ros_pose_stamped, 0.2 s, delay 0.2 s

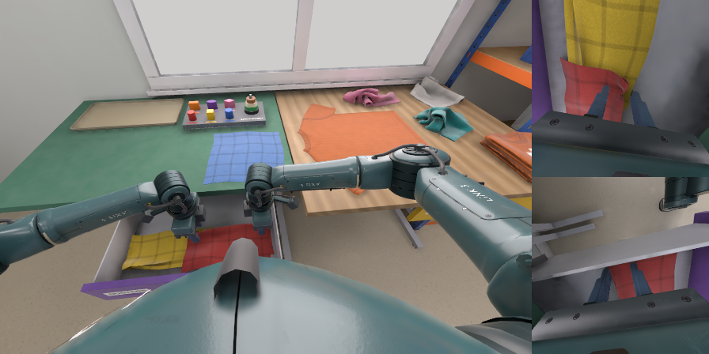R 398 -22 695, 0 1 -100, -100 -1 0, 34. L 396 170 693, 0 1 -100, 100 0 0, 39. Base. Head -6 49. Camera 107 -8 1244, 66 -7 -75, -10 -100 0
right_pose: {position: {x: 0.3979, y: -0.0216, z: 0.6947}, orientation: {x: -0.710, y: 0.705, z: 0.004, w: 0.003}}
right_gripper: {position: 0.0341}
left_pose: {position: {x: 0.3962, y: 0.1703, z: 0.6935}, orientation: {x: -0.709, y: -0.706, z: -0.002, w: 0.002}}
left_gripper: {position: 0.0386}
base: {forward: 0.0000, left: 0.0000, turn_left: 0.000}
head: {pan: -0.100, tilt: 0.849}

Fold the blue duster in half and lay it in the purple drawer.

right_pose: {position: {x: 0.3969, y: -0.0215, z: 0.6997}, orientation: {x: -0.710, y: 0.705, z: 0.003, w: 0.003}}
right_gripper: {position: 0.0397}
left_pose: {position: {x: 0.3962, y: 0.1711, z: 0.6974}, orientation: {x: -0.708, y: -0.706, z: -0.003, w: 0.002}}
left_gripper: {position: 0.0402}
base: {forward: 0.0000, left: 0.0001, turn_left: 0.000}
